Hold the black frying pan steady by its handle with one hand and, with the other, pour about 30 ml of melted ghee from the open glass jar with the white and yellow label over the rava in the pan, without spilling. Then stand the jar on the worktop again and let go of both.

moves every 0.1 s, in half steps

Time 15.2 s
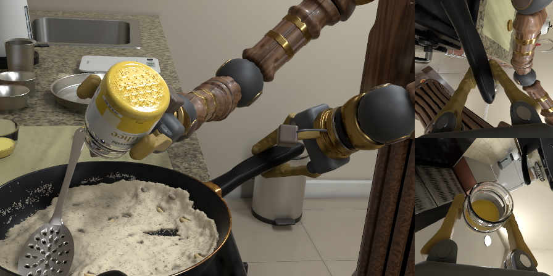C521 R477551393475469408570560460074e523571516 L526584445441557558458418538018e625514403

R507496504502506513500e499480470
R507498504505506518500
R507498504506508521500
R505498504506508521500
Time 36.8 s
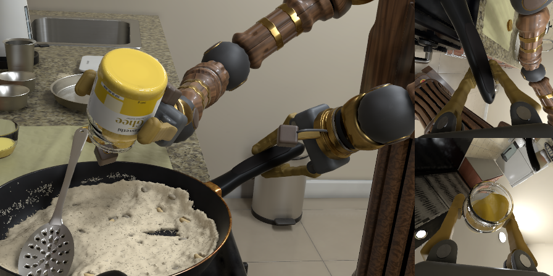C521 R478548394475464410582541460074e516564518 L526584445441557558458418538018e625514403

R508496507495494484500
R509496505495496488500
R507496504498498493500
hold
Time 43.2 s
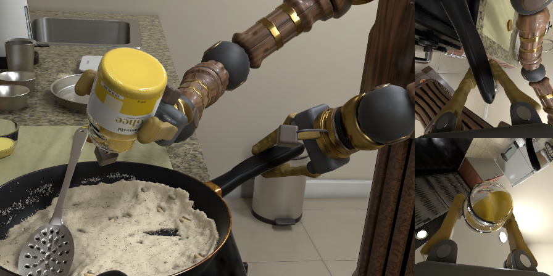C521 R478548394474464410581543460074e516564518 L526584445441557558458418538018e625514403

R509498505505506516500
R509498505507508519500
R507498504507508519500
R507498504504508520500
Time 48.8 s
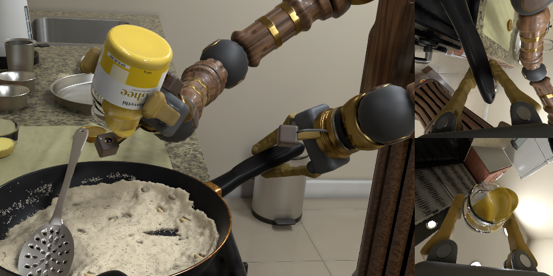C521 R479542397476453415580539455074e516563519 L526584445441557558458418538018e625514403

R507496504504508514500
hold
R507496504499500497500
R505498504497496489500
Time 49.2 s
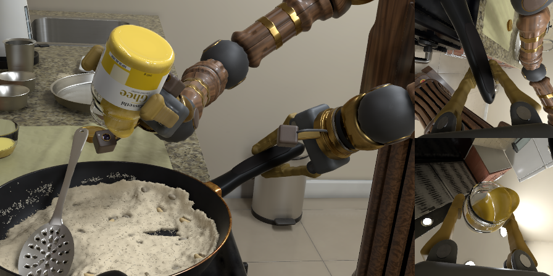C521 R479542396476453415578543454074e516563519 L526584445441557558458418538018e625514403

R505498504495492484500
R505496504493490481500
R506496506494488479500
R506496506494488479500
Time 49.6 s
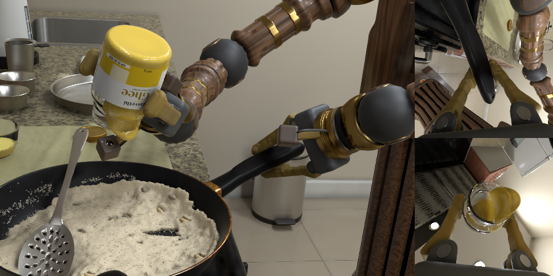C521 R479542396476453415584533458074e515563519 L526584445441557558458418538018e625514403

R506496506494490479500
R505496504494490479500
R505496504494490479500
R505496504496490480500
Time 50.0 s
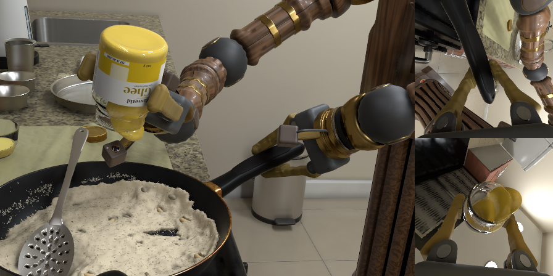C521 R479542396476453415590521462074e515562519 L526584445441557558458418538018e625514403

R505496506495492482500
R506496506499496491500
R506498506500500500500
R507498504503504509500
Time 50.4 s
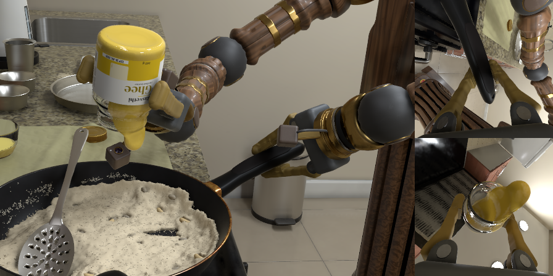C521 R479542396476453415592517464073e515562519 L526584445441557558458418538018e625514403

R505498504504508516500
R505496504505510518500
R506496506505512518500
R506496506505512518500
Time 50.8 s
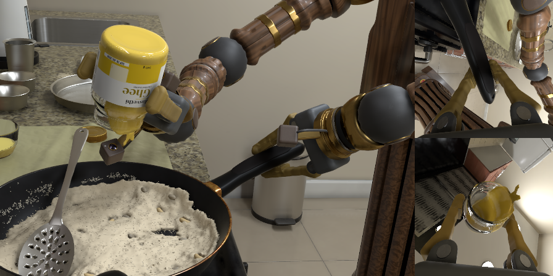C521 R479542396476453415587528460073e515562519 L526584445441557558458418538018e625514403

R507496504505512518500
R507498504506512521500
R505498504507512519500
R505498506505510518500
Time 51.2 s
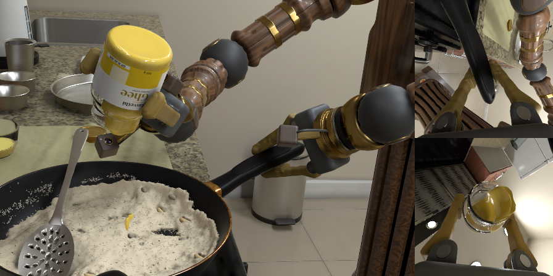C521 R479542396476453415580539455073e515563519 L526584445441557558458418538018e625514403

R507496504504508514500
hold
R507496504500500500500
R506498506497496491500
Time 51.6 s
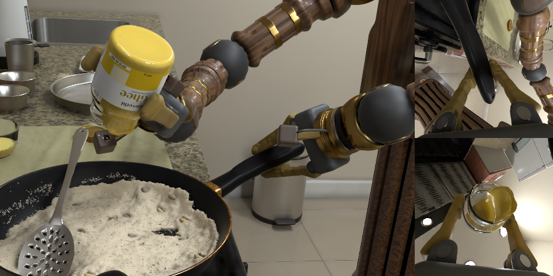C521 R479542396476453415578543454073e516563519 L526584445441557558458418538018e625514403

R505496506495492484500
R505496506494490479500
R505496504494490479500
R505496504494490479500
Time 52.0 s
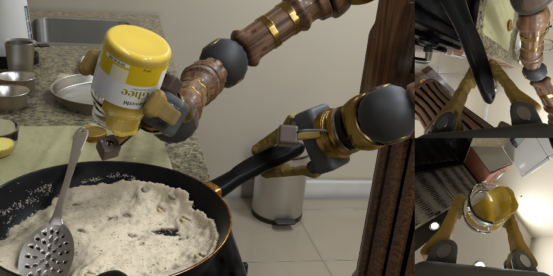C521 R479542396476453415584533458073e515563519 L526584445441557558458418538018e625514403

R507496504494490479500
R507496504494488479500
R506498506494488479500
R505496506496490480500
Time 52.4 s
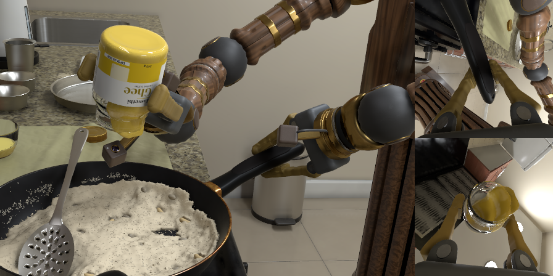C521 R479542396476453415590521463073e515562519 L526584445441557558458418538018e625514403

R505496506495492482500
R505496504497496491500
R507496504500500500500
R507496504503504509500
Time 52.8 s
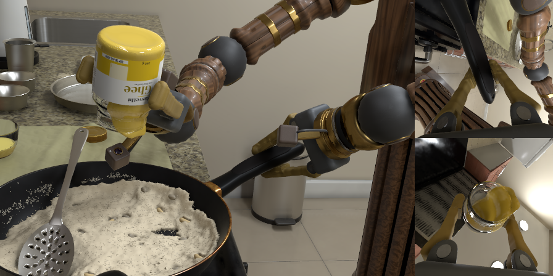C521 R479542396476453415592517464073e515562519 L526584445441557558458418538018e625514403

R506496506504508514500
R505498506505510516500
R505498506505512518500
R507498504505512518500
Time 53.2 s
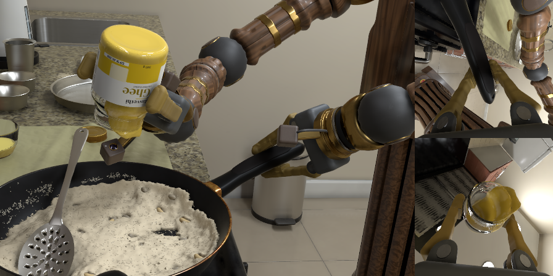C521 R479542396476453415587527460073e515562519 L526584445441557558458418538018e625514403

R507496504504512520500
R507496504506512521500
R507496504506512521500
R507498504507510519500
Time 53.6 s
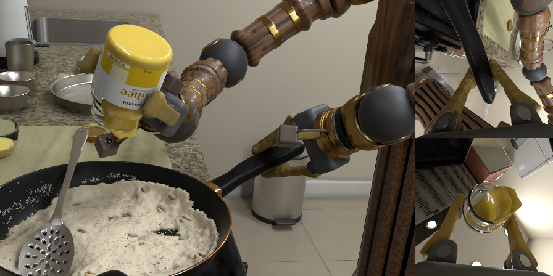C521 R479542396476453415580539455073e515563519 L526584445441557558458418538018e625514403

R507498504505510516500
R505496506504508514500
R505496506501506509500
R505496506501504504500
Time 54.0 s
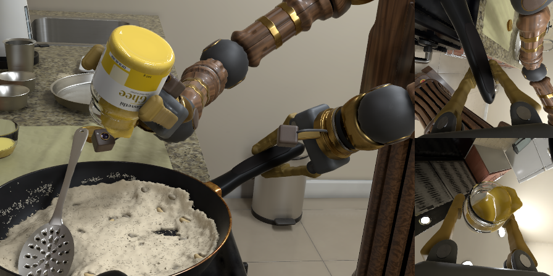C521 R479542396476453415575546453073e516563519 L526584445441557558458418538018e625514403

hold
R507498504
hold
hold
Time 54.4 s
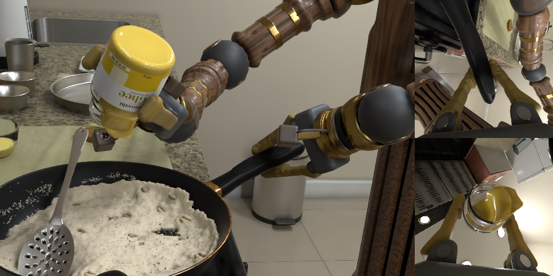C521 R479542396476453415575547453073e516563519 L526584445441557558458418538018e625514403

hold
hold
hold
hold
